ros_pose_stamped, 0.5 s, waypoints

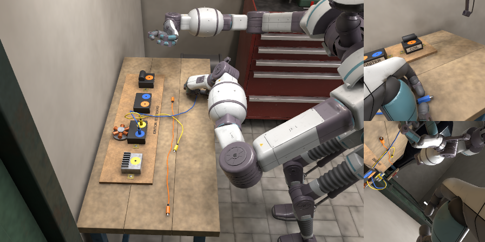R 810 -286 234, 68 69 25, -71 70 1, 11, tips 24 36 133, 26 81 135, 9 54 93. L 609 -204 -1, -3 -36 -93, -99 14 -3, 7, tips 25 -38 133, 26 -76 135, 9 -55 93. Base. Camera 657 1020 972, 1 -73 -68, -100 -3 1
right_pose: {position: {x: 0.8096, y: -0.2860, z: 0.2338}, orientation: {x: -0.234, y: 0.565, z: 0.309, w: 0.729}}
right_gripper: {position: 0.0105}
right_thumb: {thumb_x: 0.0242, thumb_y: 0.0365, thumb_z: 0.1334}
right_index: {index_x: 0.0258, index_y: 0.0807, index_z: 0.1352}
right_middle: {middle_x: 0.0086, middle_y: 0.0542, middle_z: 0.0927}
left_pose: {position: {x: 0.6085, y: -0.2043, z: -0.0009}, orientation: {x: 0.641, y: -0.745, z: 0.130, w: 0.130}}
left_gripper: {position: 0.0066}
left_thumb: {thumb_x: 0.0245, thumb_y: -0.0384, thumb_z: 0.1326}
left_index: {index_x: 0.0264, index_y: -0.0762, index_z: 0.1351}
left_middle: {middle_x: 0.0087, middle_y: -0.0546, middle_z: 0.0927}
base: {forward: 0.0000, left: 0.0000, turn_left: 0.000}

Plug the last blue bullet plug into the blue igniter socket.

right_pose: {position: {x: 0.8106, y: -0.2863, z: 0.2332}, orientation: {x: -0.234, y: 0.565, z: 0.309, w: 0.729}}
right_thumb: {thumb_x: 0.0239, thumb_y: 0.0364, thumb_z: 0.1336}
right_index: {index_x: 0.0253, index_y: 0.0814, index_z: 0.1354}
right_middle: {middle_x: 0.0086, middle_y: 0.0542, middle_z: 0.0929}
left_pose: {position: {x: 0.6097, y: -0.2044, z: -0.0044}, orientation: {x: 0.642, y: -0.745, z: 0.131, w: 0.129}}
left_gripper: {position: 0.0000}
left_thumb: {thumb_x: 0.0239, thumb_y: -0.0441, thumb_z: 0.1328}
left_index: {index_x: 0.0272, index_y: -0.0665, index_z: 0.1352}
left_middle: {middle_x: 0.0087, middle_y: -0.0540, middle_z: 0.0921}
base: {forward: 0.0001, left: 0.0001, turn_left: 0.000}
